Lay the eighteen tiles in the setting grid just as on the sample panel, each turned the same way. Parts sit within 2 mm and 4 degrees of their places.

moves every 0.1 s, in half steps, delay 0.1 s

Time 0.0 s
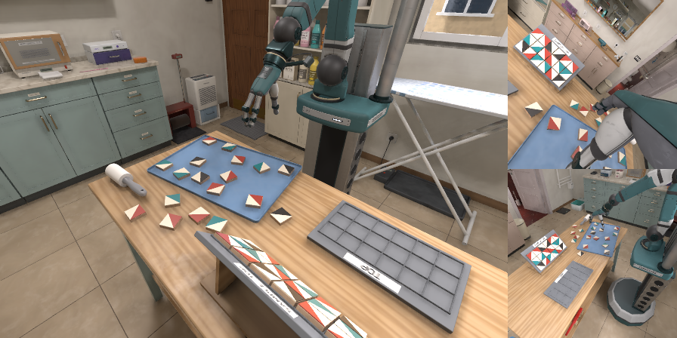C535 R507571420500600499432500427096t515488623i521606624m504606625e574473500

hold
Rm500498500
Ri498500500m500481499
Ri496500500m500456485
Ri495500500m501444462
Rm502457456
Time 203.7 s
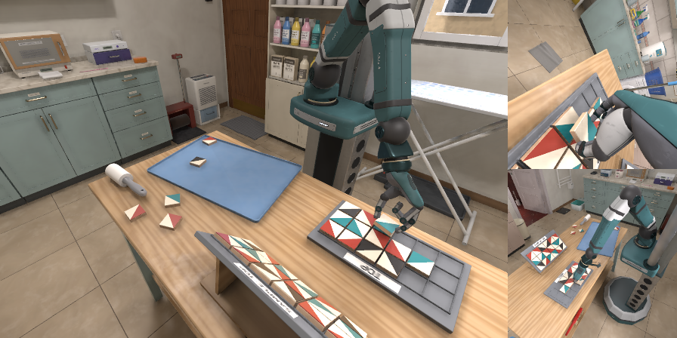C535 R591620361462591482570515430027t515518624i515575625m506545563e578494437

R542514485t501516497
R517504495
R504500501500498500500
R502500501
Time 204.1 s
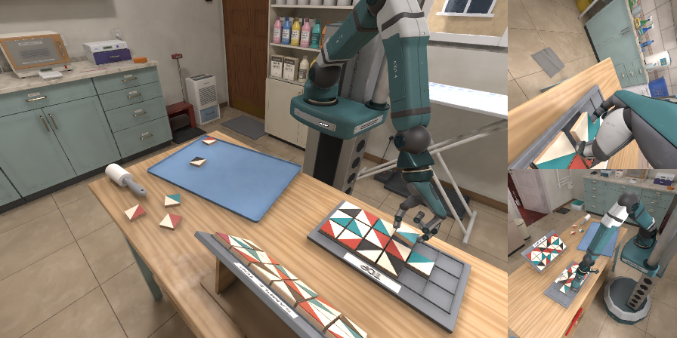C535 R600623357463591480574515434027t515518624i515575625m506545563e582499434

hold
hold
hold
R500502500496498501500
R502506499495494503500
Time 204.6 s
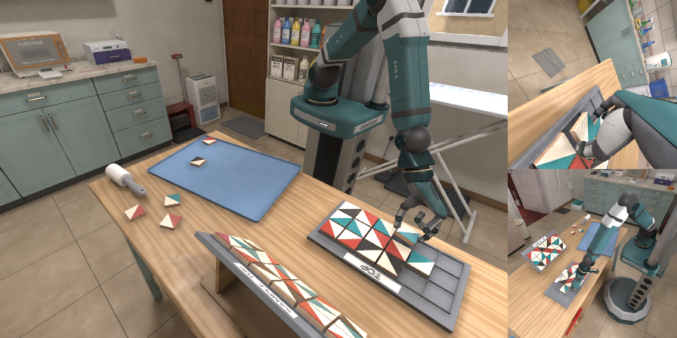C535 R600623357463591479574516435027t515518624i515575625m506545563e582499434

R502512499
R500514500
R500514500500500500500
R501512502
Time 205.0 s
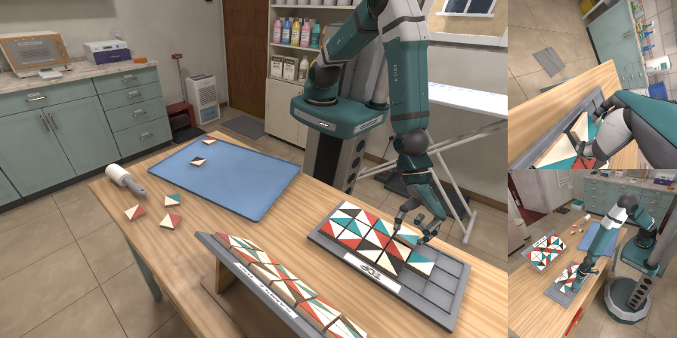C535 R600625356462590476576515437027t515518624i515575625m506545563e583500433

hold
Rt500512498i501488498
R498498501t500504500i501496500
R500496500t500499500i500501500
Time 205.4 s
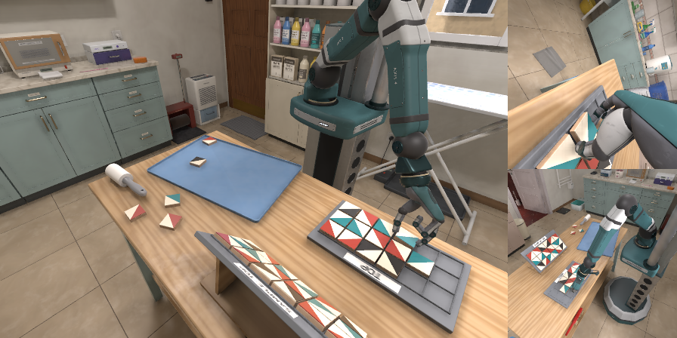C535 R600627356462590477576515437027t515518624i515575625m506545563e583501432

R500496500t500497500i500503500
R500496500t500495500i500505500
Rt500494500i500506500m500499505
Rm500498507
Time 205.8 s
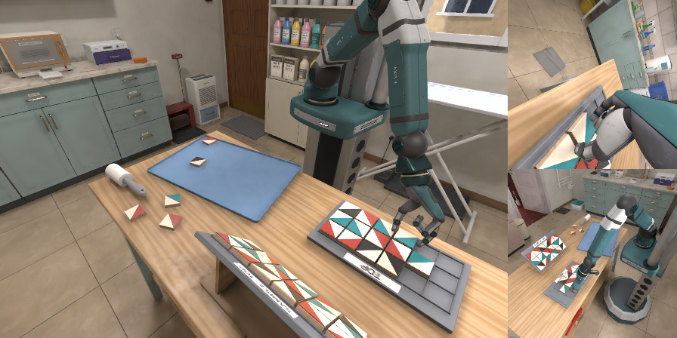C535 R600626356462590476576515437032t515515624i515579625m506545563e583501432

Rt500498500i500502500m500498508
Rm500500506
R498494501t500499500i500502500m500501504
R484474502500504500500m500501503
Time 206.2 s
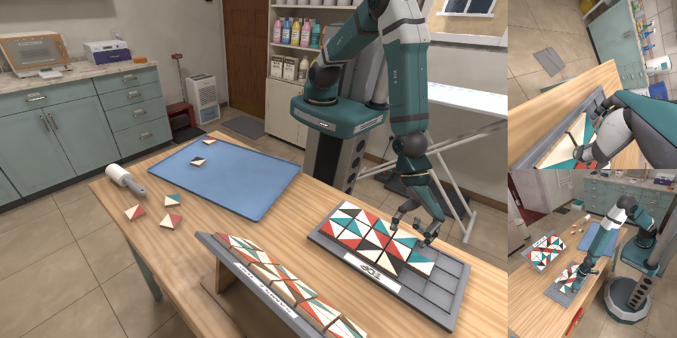C535 R600626356462590476576515437037t515511624i515583625m506543571e583500432

R464456505499508498500t500499500
R432462509498514499500
R406478510498520499500
R391492510498524499500
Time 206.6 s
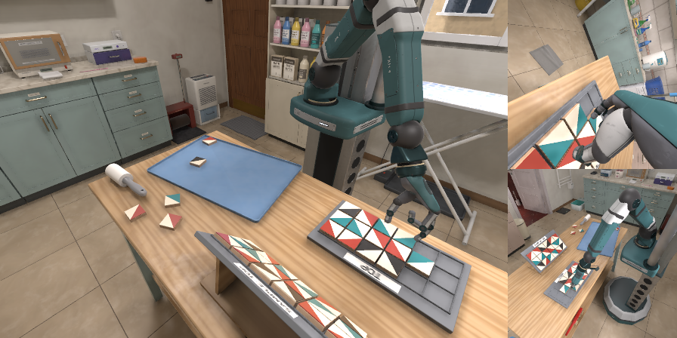C535 R593619358462590478572514432039t515510624i515585625m506544574e579495436

R385498511498526499500
R385500511498526499500
R385500511498526501500
R383500512498526501500
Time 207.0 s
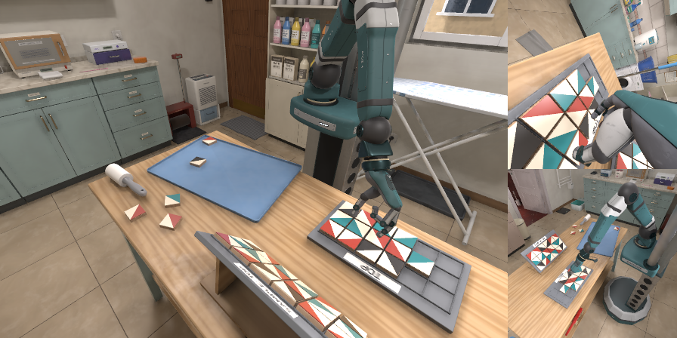C535 R570618360460590483559512420040t515510624i515585625m506544574e569493438

R383500512498526501500
R383500512498526501500
R383500512498526501500
R383500512498526501500
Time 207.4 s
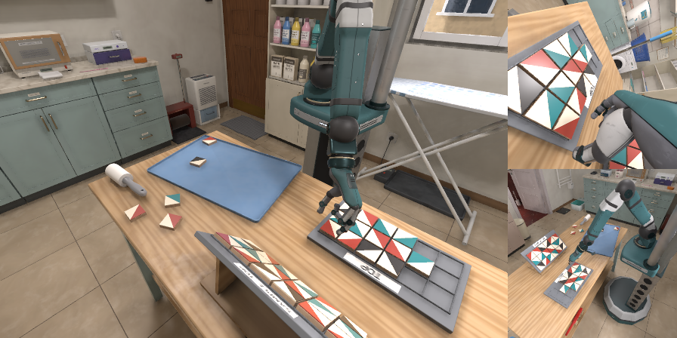C535 R544619363458590491540510409040t515510624i515585625m506544574e557492439

R382500514496526501500
R384500514496526501500
R384500514498526501500
R384498514498524501500
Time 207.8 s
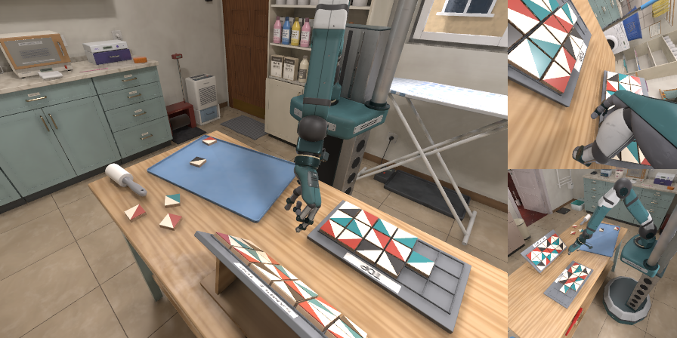C535 R523619366457590496525508403040t515510624i515585625m506544574e550493440

R384498514496524501500
R384500514496524501500
R386500513496522501500
R386500513497520503500
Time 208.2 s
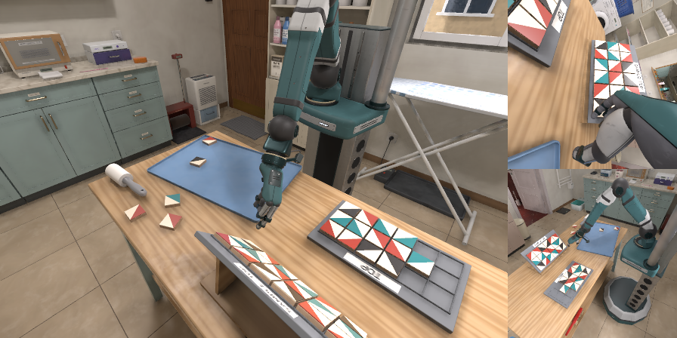C535 R499619369457590502507506400040t515510624i515585625m506544574e540496441

R384500516497520503500
R384500516498520501500
R386498513498520501500
R388500513496520501500
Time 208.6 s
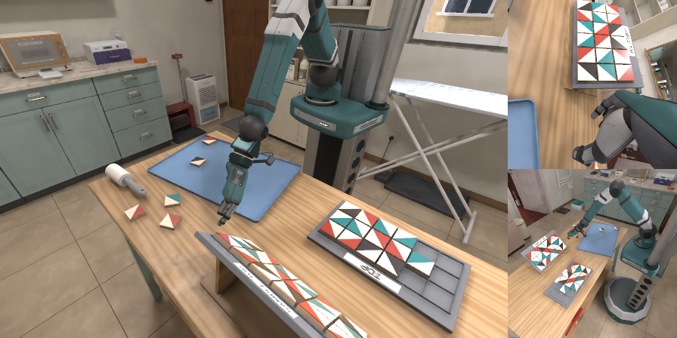C535 R472619372457590508490504401040t515510624i515585625m506544574e527502442

R388500515497518503500
R388500515497516503500
R390500514497516503500
R404508513497514503500
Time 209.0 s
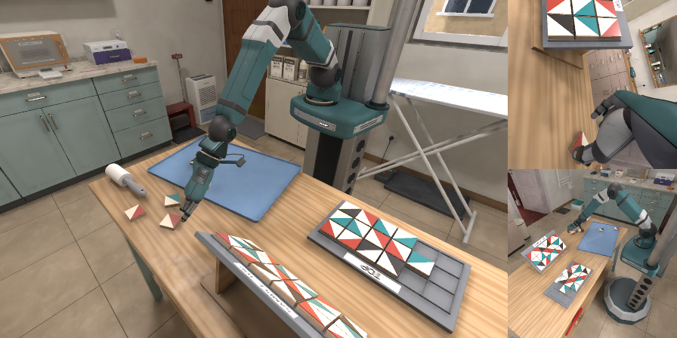C535 R449619375458590512476502403040t515510624i515585625m506544574e517509443

R426512511499510502500
R458510507498506501500
hold
hold
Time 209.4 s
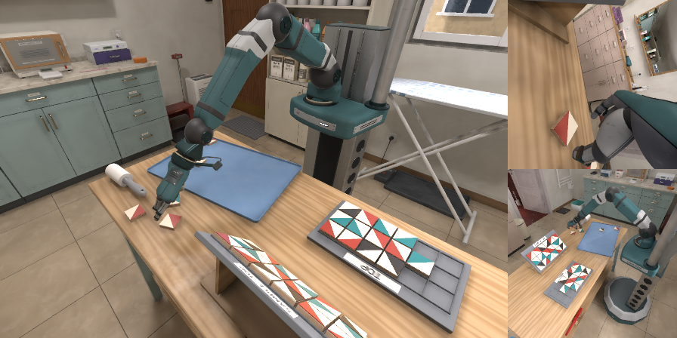C535 R436621377458590513470500405040t515510624i515585625m506544574e513514443

hold
hold
hold
hold
R508520498
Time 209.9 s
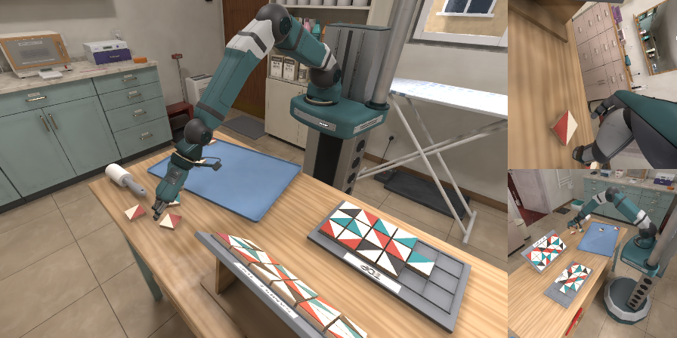C535 R436621377458590513470500405040t515510624i515585625m506544574e513514443

R513540495499500498500
R511552495
R506548498499500498500
R504532499t500507500i500493500m500500499
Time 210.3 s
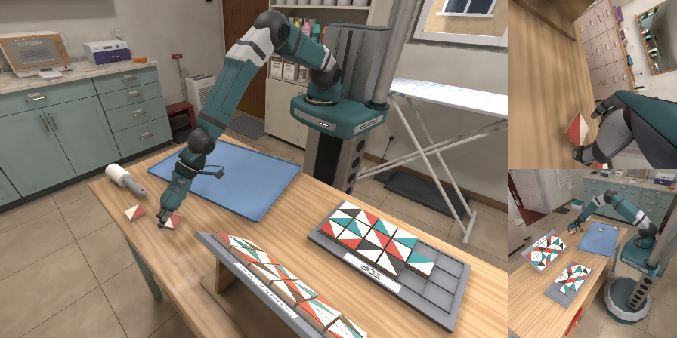C535 R438629376459590513470500405040t515510624i515585625m506544574e511518442

R502514499t500505500i500496500m499500500
Ri500495500
R500500500501498502500t500503500i500496500m500500501
Rt500506499i500492499m501500500
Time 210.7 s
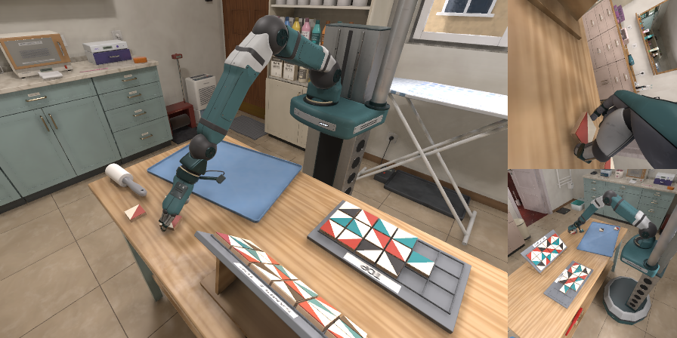C535 R438632376459590513470500405032t515514624i515580626m506544574e510521440

Rt501520497i502480496m501500497
Rt502524495i503476494
Rt501516497i502484497m500500497
Rt501511498i501488498m500500497
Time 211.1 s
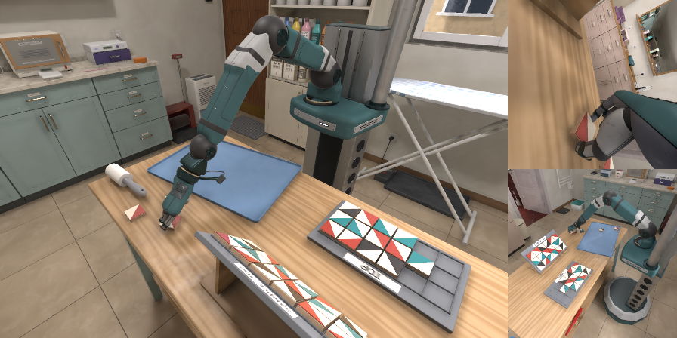C535 R438632376459590513471500404026t515518624i516575625m507544571e511521440

R498498501498506494500t500508499i500492499m500500497
R498498501495514487500t500506500i500494500m500500497
R496498501494518485500t500504500i500496500m500500497
R496498501495516487500t501506499i501494499
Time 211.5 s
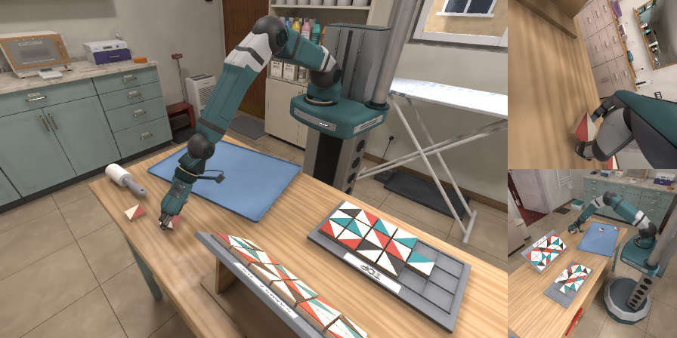C535 R438632376465593513464500407028t515517624i515576625m507544568e510521441

R498498501497510490500t501513498i501487498
R502492499t502519496i502482496m500501498
R508466498t501521496i502479496m500501498
R520440497500496500500m500501498
